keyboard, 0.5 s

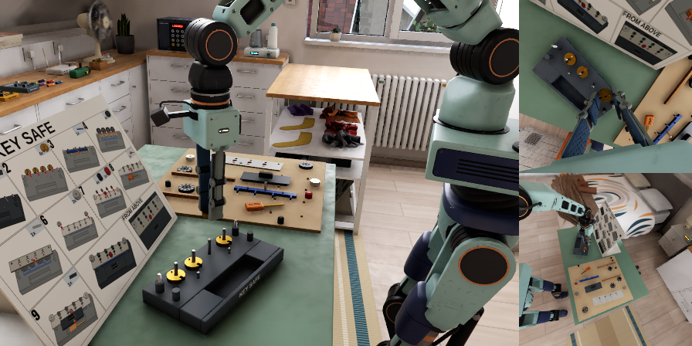R -71 363 690, 0 100 1, -53 -1 85, 28. Base. Camera 476, 2 40 92, 100 -5 0

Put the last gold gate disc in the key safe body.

> f20 s27 q23 x9
